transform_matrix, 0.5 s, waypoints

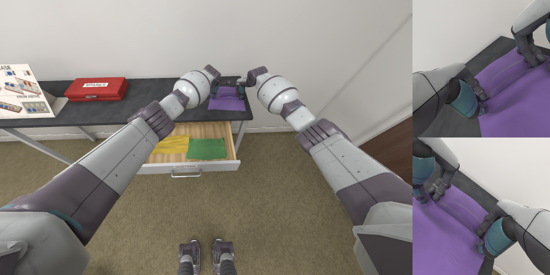R 947 -263 821, 0 0 -100, 99 11 0, 14, tips 21 35 154, 30 70 155, 6 67 154. L 961 -84 821, 1 0 -100, -99 11 -1, 11, tips 21 -38 154, 30 -68 156, 6 -69 155. Base. Head -2 56. Camera 156 -2 1478, 56 -2 -83, -4 -100 0
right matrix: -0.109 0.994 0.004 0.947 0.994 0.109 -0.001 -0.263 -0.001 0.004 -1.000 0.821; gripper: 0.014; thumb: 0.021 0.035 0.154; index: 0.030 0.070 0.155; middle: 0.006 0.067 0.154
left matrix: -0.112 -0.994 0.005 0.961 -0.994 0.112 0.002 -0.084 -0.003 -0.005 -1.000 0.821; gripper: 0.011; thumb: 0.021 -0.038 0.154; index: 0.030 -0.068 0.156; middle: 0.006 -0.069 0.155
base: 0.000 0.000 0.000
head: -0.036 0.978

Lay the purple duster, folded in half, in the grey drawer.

right matrix: -0.108 0.994 0.010 0.949 0.994 0.108 -0.001 -0.263 -0.002 0.009 -1.000 0.816; gripper: 0.000; thumb: 0.022 0.048 0.153; index: 0.030 0.062 0.155; middle: 0.006 0.061 0.154
left matrix: -0.112 -0.994 0.007 0.962 -0.994 0.112 0.005 -0.084 -0.005 -0.006 -1.000 0.815; gripper: 0.000; thumb: 0.021 -0.048 0.153; index: 0.030 -0.061 0.154; middle: 0.006 -0.062 0.155
head: -0.037 0.977
